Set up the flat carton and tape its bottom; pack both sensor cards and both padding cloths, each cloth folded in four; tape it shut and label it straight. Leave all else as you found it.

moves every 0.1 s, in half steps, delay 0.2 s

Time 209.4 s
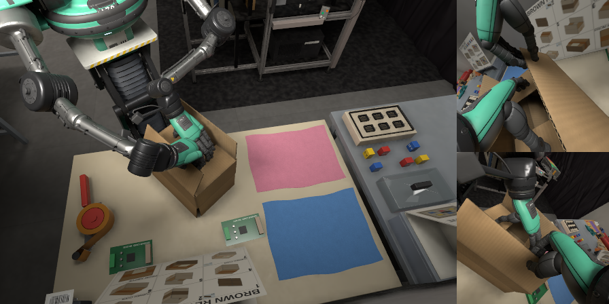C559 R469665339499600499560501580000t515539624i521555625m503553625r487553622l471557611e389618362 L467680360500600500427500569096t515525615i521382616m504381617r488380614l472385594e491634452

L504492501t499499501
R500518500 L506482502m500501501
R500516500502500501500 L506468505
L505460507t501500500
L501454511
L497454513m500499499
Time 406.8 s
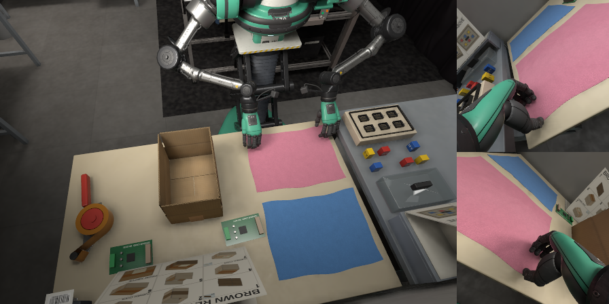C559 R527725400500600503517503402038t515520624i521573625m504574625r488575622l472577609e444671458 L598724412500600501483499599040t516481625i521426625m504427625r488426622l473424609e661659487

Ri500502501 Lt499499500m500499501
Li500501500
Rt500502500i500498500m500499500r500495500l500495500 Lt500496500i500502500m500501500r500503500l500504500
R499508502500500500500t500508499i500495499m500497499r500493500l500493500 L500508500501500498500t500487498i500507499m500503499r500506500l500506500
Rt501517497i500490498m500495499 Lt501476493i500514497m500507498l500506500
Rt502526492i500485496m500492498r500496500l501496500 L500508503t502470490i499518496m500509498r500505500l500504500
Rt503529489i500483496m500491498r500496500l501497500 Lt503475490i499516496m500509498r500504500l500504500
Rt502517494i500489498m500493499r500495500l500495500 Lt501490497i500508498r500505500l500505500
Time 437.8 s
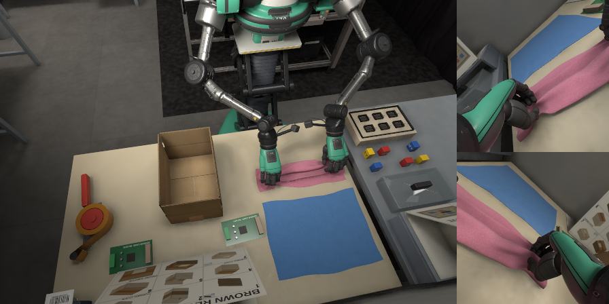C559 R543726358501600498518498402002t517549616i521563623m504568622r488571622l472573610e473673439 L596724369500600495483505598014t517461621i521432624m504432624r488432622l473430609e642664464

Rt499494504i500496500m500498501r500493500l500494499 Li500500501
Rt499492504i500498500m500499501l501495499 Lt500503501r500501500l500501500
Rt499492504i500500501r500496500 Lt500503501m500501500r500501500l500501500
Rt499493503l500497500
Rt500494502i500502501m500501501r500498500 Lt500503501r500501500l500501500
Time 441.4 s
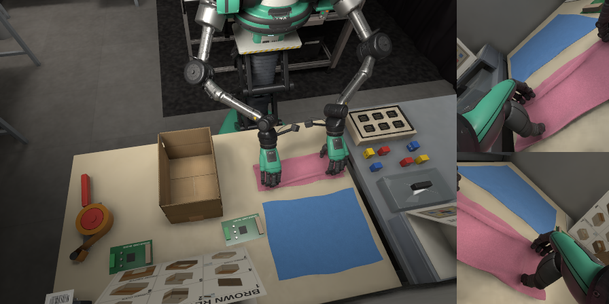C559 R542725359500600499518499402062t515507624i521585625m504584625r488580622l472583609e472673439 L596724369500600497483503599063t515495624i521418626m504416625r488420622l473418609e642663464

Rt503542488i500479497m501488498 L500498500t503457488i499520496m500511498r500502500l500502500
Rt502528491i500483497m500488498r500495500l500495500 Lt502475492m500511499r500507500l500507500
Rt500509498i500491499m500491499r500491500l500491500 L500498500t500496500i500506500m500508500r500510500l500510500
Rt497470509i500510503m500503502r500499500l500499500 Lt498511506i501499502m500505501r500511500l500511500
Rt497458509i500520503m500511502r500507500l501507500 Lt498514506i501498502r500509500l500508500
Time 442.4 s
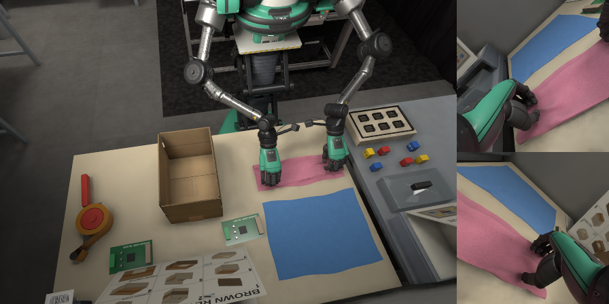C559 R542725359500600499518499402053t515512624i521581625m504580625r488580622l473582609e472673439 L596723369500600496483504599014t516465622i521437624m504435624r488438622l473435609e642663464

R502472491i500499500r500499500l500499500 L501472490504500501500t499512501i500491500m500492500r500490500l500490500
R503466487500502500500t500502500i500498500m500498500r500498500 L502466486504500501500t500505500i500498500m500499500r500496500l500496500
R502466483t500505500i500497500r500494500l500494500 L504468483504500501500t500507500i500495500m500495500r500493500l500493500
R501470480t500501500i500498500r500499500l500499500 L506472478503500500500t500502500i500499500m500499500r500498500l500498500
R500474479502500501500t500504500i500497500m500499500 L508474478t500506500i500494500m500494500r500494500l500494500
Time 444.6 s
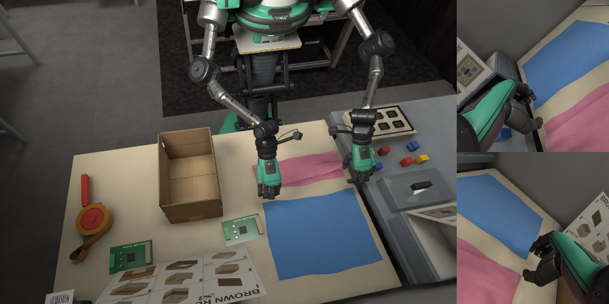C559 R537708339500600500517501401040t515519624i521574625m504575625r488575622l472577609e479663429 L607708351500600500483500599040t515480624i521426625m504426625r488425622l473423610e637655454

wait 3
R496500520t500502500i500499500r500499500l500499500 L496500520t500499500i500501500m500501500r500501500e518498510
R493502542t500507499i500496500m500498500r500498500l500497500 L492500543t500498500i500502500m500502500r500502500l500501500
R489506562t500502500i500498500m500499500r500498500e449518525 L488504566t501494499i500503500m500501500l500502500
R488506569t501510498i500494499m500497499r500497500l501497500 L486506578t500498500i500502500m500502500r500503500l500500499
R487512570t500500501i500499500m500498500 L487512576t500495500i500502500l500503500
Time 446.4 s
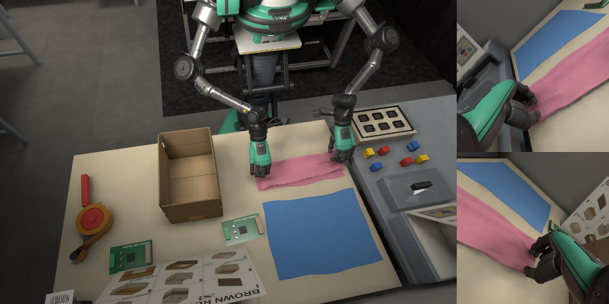C559 R533721364500600501517501401027t515526625i521568626m504568625r488569622l472571609e463672443 L603720378500600500483500599022t516469624i521434625m504432625r488431622l473429609e650661470

R500504500 L502504501
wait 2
L500500500
hold
R500504500 L500506500
R499510502 L500510500
R499514502 L499514502
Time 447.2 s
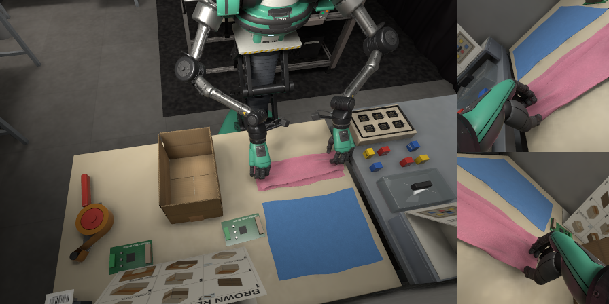C559 R533724364500600501517501401027t515525624i521568626m504568625r488569622l472571609e463673443 L603723378500600500482500598028t515475625i521432625m504432625r488431622l473429609e649662470

R500514500 L499512502
R500514500 L499514502
R499512502
Rm500501501 L499512502
R500510500503500500500i501500500 L499510502
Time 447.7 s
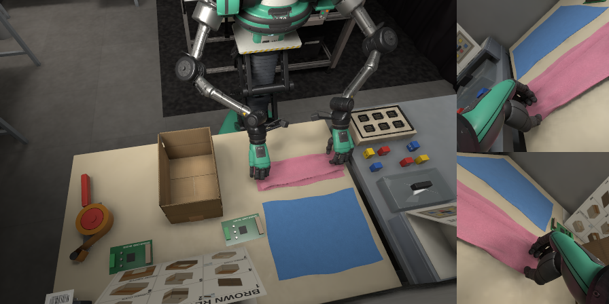C559 R533725364500600500517500401027t515525624i521568625m504567625r488569622l472571609e464673444 L603724378500600499482501598028t515474625i521432625m504432625r488431622l473429609e649662470

Rm499501501
Rt500502501i501499500m500500501r500498500l500498500 Lt500498500i500501501m500502501r500502500l500501500
R499508502t501508499i500496499m500499500r500494500l500494500 Lt501493499i500503500m500501500r500506500l500505500
Rt502517496i500491498m500496499r500494500 Lt501485496i500506498m500503499l500506500
Rt502521493i499489497m500494498r500494500l500495500 L502510501t501484496i500508498m500504499r500505500l500505500
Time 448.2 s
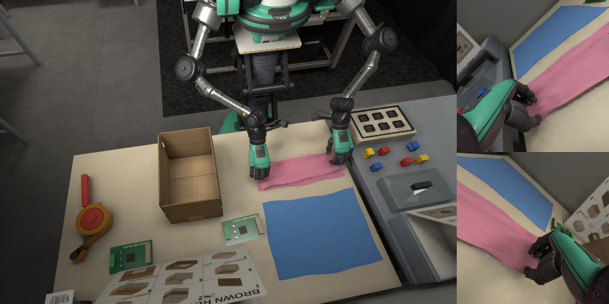C559 R533725364501600500517500401027t515525624i521567625m504567625r488569622l472570609e463673443 L603724378500600499482501598027t515474624i521433625m504432625r488432622l473430609e649662470

Rt501515495m500495499l500497500 Ll500503500
Rt500506498r500497500l500497500 Lt501492498i500505499m500503500
Rt500499501i500499500r500498500l501497500 L500508503t500497499r500502500l500502500
R500506503t499496502i500500501m500500501r500498500 Lt500502501i500500501r500503500l500503500
R499508502t499494502i500501501r500498500l500498500 Lt499505502i500499501
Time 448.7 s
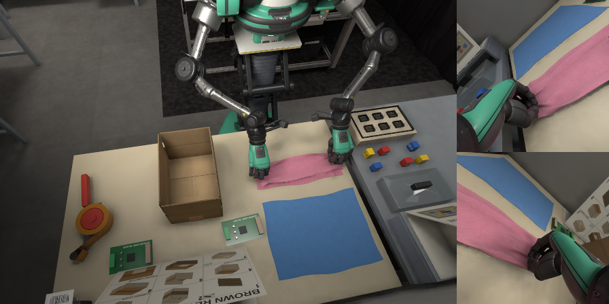C559 R533726364500600500517500401001t516543620i520558623m504561623r488561622l472563609e463674444 L603724378500600499482501598003t516457620i521441623m504438624r488438622l473436609e649662470

Rt499494502r500498500l500498500 Lt499506502i500498501m500499501
Rt500495502m500501502 L500510503t499505502m500499501r500501500
Rt500496502i501503502m500502502r500501500l500501500 Lt500505501i500497501r500499500l500499500
Rt500494502i501504502r500505500l500505500 Lt500507502m500500502r500496500l500496500
Rt500500501i500502501r500499500l500500499 Lt500507502i500497502
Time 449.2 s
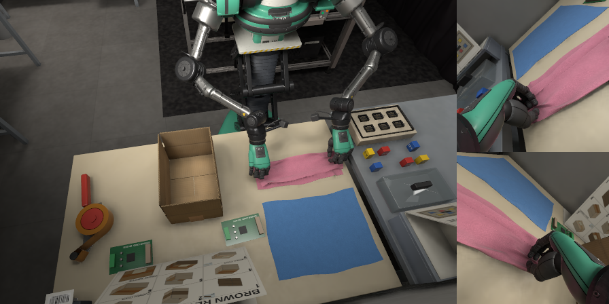C559 R533726364501600500517500401006t515538622i520558623m504560623r488558622l472559609e463674444 L603724378500600499482501598007t515462622i521441624m504438624r488441622l473439609e649662470

Rt500506499i500499500m500499500l500498500 Lt500504502r500499500l500499500
Rt501511497i500496499m500498500 Lt500497499i500499500m500499500r500504500l500504500
R500510500r500498500l500498500 Lt501486496i500505498m500503499r500506500l500506500
Rt500504498i500498499r500498500l500498500 L502510501t502481493i500508497m500505498
R500508503t500504499 Lt502482494i500508498
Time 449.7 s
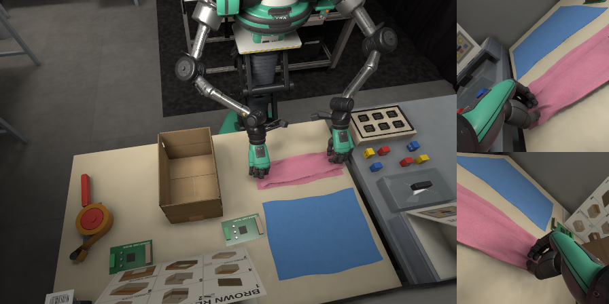C559 R533726364501600500517500401002t516541622i521557624m504559624r488557622l472560609e463673444 L603724378500600499482501598011t515465624i521440625m504439625r488439622l473437609e649662470

Rt501508497i500496499m500498500 L499508502t502481492i500510497m500505499
Rt501513495i500493498m500497499 Lt503478488i499512495m500506498
Rt503523489i499488496m500493498 Lt503477488i499513495r500501500l499501500
Rt504527486i499485494m500492497l500499500 Lt503476487i499515494m501507497r500502500l499502500
Rt504529484i499483493m500491497 L502510501t504474486i500516494
R499510502t504530482m501490496r500499500l500498500 Lt504472484i499517493m501508497
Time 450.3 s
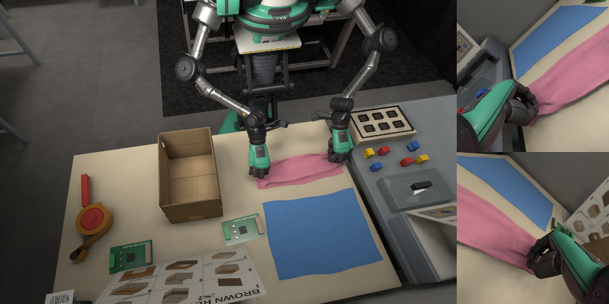C559 R533726364500600500517500401000t516542622i521557624m504558624r488555622l472558609e463674444 L602724378500600499482501598000t516456622i520443624m504443624r488444622l473442609e649663470

Rt504531482i499482492r500498500 Lt504471483i499518492
Ri499481492 Lt504470483i499519492r500501500l500501500
Lm500508497
Rt504531482m500490496
Lt503471483m500507497r500501500l500501500
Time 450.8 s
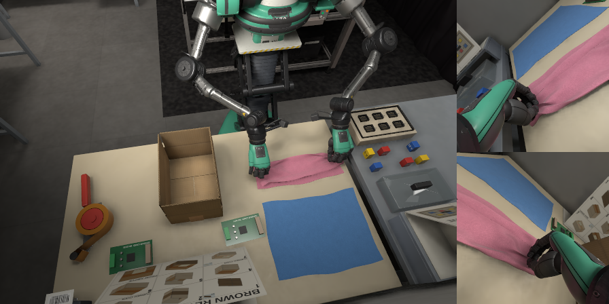C559 R533726364501600500517500401000t517543622i523557624m505558624r488554622l472556609e463674444 L603724378500600499482501598000t517455622i523443624m505445623r488446622l472444609e649662471

R502508501m500490496r500499500l500499500 Li495519492m500507497r500502500l500502500
Rt503532481 L499508502
Lt503472483m500507497
Rm501490496 Lt503472483i490516493m501508497
Ll500501500
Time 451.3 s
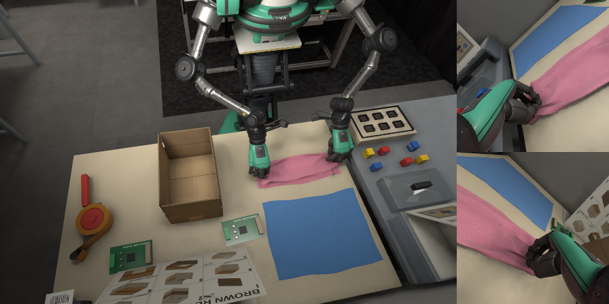C559 R533726364501600500517500401000t518542622i525556624m504557624r488553622l472555609e463674444 L603724378500600499482501598000t518452621i530446624m504446623r488448622l472446609e649662471

Lr500501500
Rt502533481 L503510500i495519491
Lt505473483
Li497521490
Ri495481492
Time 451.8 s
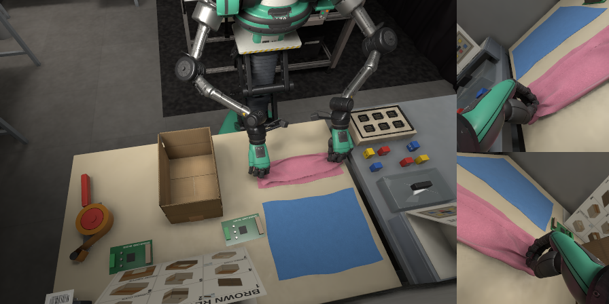C559 R533726364501600500517500401000t519542622i525556625m505557624r488553622l472555609e463674444 L602724378500600499483501598000t514451621i521443625m504446624r488449622l472447609e649662470

hold
Rr500499500l501499500 Lt506472483
Rm499490496
Rt500534481
R499508502 L500508500
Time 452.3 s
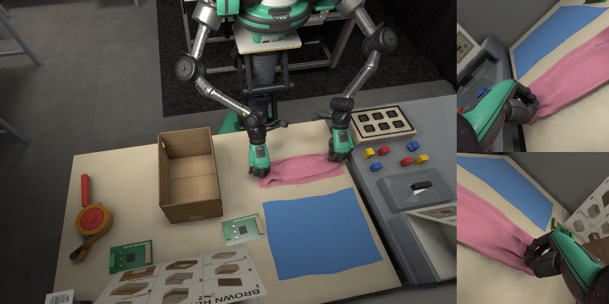C559 R533726364501600500517500401000t521542623i529555625m505556624r488552622l472554609e463674444 L603724378500600499482501598000t515452621i522443625m504446624r488449622l472447609e649662471

R500498500t500535480r500499500l500499500 L500500500
R500486497m501492496 L500488497503502500500
R502470494t502530482i490482492r500499500l500499500 L502472494
R501458493499498502500 L501458493
R501454493 L501454490
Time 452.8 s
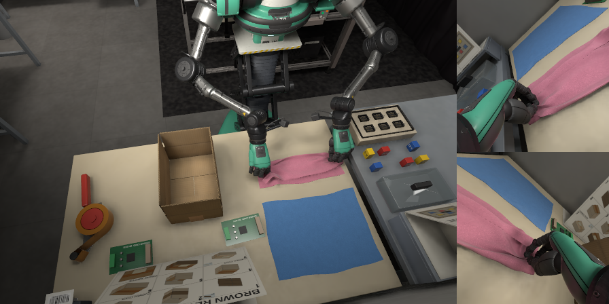C559 R533724363500600501517501401000t518548621i530554625m503552623r488551622l473553609e463673443 L603723377500600500483500599000t515452621i523443625m504446624r488449622l472447609e649662470

R501454490r500499500l500499500 L502454489
R501456487 L501456487
R499458486 L500456484
R498458487 L499458483
R496456486 L499458483
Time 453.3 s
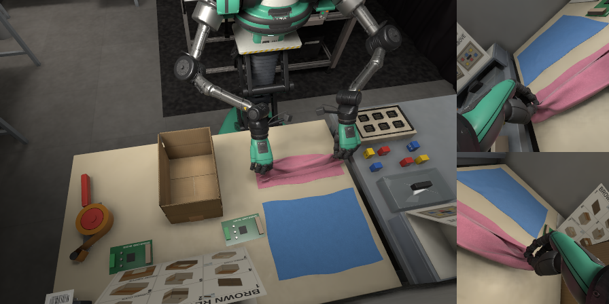C559 R533712361500600500518500402000t518548621i529554625m503552623r488550622l473552609e463670440 L603711375500600500483500599000t515452621i523443625m504446624r488449622l472447609e650659468

R495458485 L497458482
R494458482 L497458479e494480479
R494460482 L498458477
R493460481 L500460476
R493464483 L498464477
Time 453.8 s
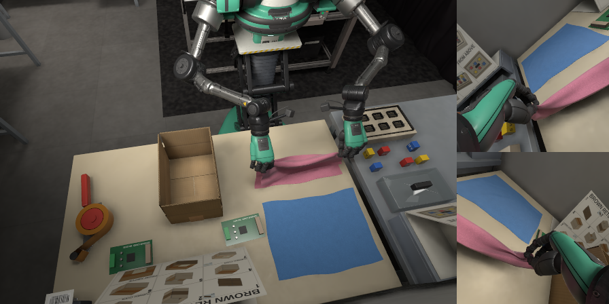C559 R532701356500600500518500402000t518548621i529554625m503552623r488550622l473552609e464667437 L602700370500600501483499599000t515452621i523443625m504446624r488449622l472447609e649655464

R493468483 L499468480
R495476488 L499476486
R497484492 L499484489
R498492496
hold
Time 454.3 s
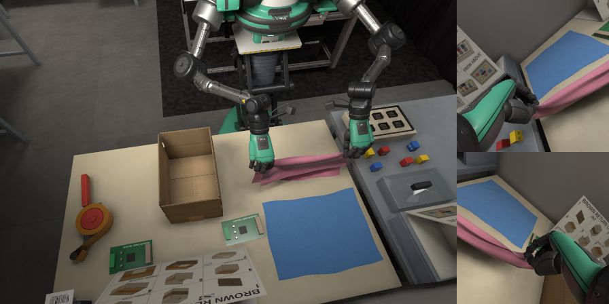C559 R530693352500600500518500402000t518548621i529554625m503552623r488550622l473552609e465663434 L602692365500600501483499599000t515452621i523443625m504446624r488449622l472447609e647652460

hold
hold
hold
hold
hold
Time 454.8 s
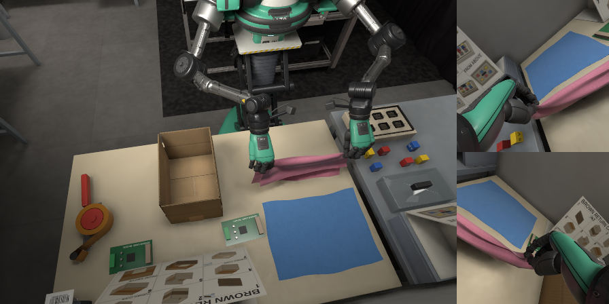C559 R530693352500600500518500402000t518548621i529554625m503552623r488550622l473552609e465663434 L602692364500600501483499599000t515452621i523443625m504446624r488449622l472447609e646651459

hold
hold
hold
hold
hold
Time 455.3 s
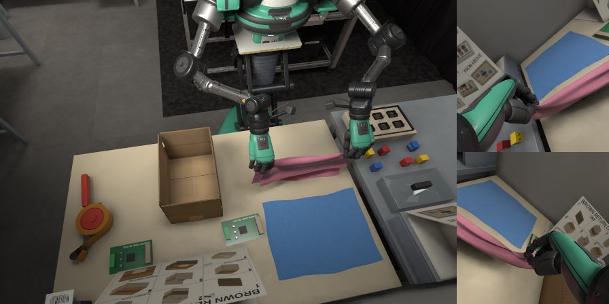C559 R530693352500600500518500402000t518548621i529554625m503552623r488550622l473552609e465663434 L602692364500600501483499599000t515452621i523443625m504446624r488449622l472447609e646651459

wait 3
R500506503 L499506502
R500512503 L499512504
R499520504 L499520507
R498524506e493502505 L499524507
R498526509 L498526509
R498524511 L498524509
